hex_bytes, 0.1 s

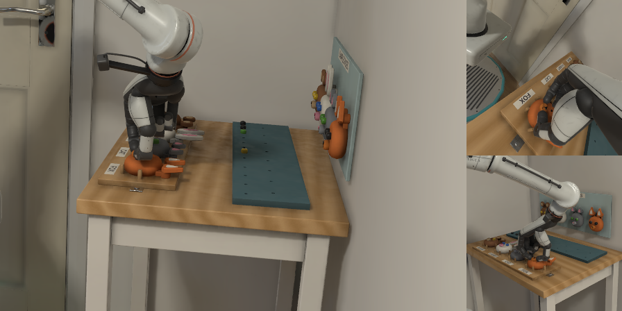R -147 432 1432, 0 100 0, -29 0 96, 9, tips 24 45 155, 25 87 156, 9 62 105, -14 57 94, -30 55 84. Base. Camera 460, 2 28 96, 100 -8 0

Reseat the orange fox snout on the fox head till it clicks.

80080A80F800800800F1C80080080080F7EF7FD800800800800800800800800800800800800
